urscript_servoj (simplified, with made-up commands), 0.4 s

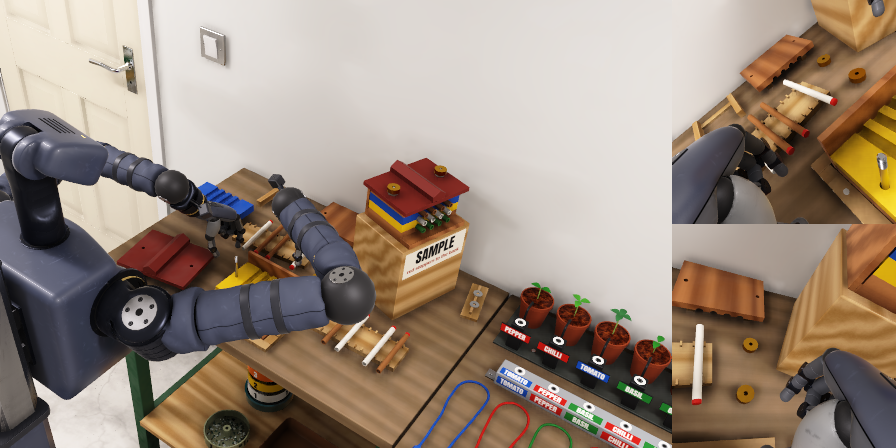R joints 119 56 -115 118 72 -73 96, 525 -236 117, -2 20 -98, 88 -46 -11, 30, tips 15 14 125, 15 75 125, 7 44 75, -10 40 66, -22 39 59. L joints 82 28 -85 117 51 -76 78, 486 -22 61, -4 -15 -99, -96 28 -1, 28, tips 15 -17 124, 15 -76 125, 6 -43 74, -10 -41 66, -21 -39 60. Torso joints 618. Base. Camera -501 -908 1153, 68 41 -61, 56 -83 7
right: servoj([2.0699, 0.9829, -2.0112, 2.0643, 1.2552, -1.2719, 1.6742])
right: rq_move(176)
right: set_thumb([0.015, 0.014, 0.125])
right: set_index([0.015, 0.075, 0.125])
right: set_middle([0.007, 0.044, 0.075])
right: set_ring([-0.010, 0.040, 0.066])
right: set_little([-0.022, 0.039, 0.059])
left: servoj([1.4369, 0.4804, -1.4849, 2.0359, 0.8820, -1.3250, 1.3687])
left: rq_move(181)
left: set_thumb([0.015, -0.017, 0.124])
left: set_index([0.015, -0.076, 0.125])
left: set_middle([0.006, -0.043, 0.074])
left: set_ring([-0.010, -0.041, 0.066])
left: set_little([-0.021, -0.039, 0.060])
set_torso([0.618])
set_base([0.000, 0.000, 0.0000])

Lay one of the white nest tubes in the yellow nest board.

right: servoj([1.9228, 0.5435, -1.9718, 1.5567, 1.4086, -1.4734, 1.9821])
right: rq_move(214)
right: set_thumb([0.014, 0.024, 0.125])
right: set_index([0.015, 0.067, 0.125])
right: set_ring([-0.010, 0.040, 0.067])
left: servoj([1.4860, 0.5279, -1.4704, 1.9261, 1.0326, -1.1979, 1.0177])
left: rq_move(227)
left: set_thumb([0.015, -0.029, 0.124])
left: set_index([0.015, -0.064, 0.126])
set_base([0.000, 0.000, -0.0005])
